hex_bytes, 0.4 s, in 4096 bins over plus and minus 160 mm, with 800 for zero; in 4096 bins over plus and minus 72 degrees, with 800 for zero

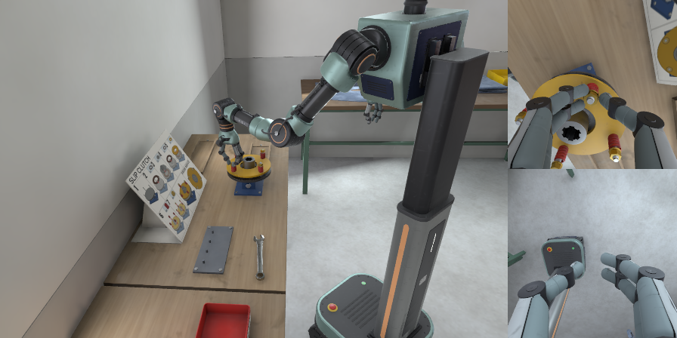R 537 659 1567, 0 100 0, 79 0 61, 22, tips 0 -20 145, 12 19 146, -12 19 147. L -121 701 1276, 6 100 -4, -87 7 49, 15, tips 0 17 145, 12 -13 146, -12 -17 147. Base. Camera 1699, -2 50 87, 100 4 0

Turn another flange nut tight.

800800800800800800D398008008008008008008008008008157F08047F87B1332D0A80080C8008007E480C800800800800800800
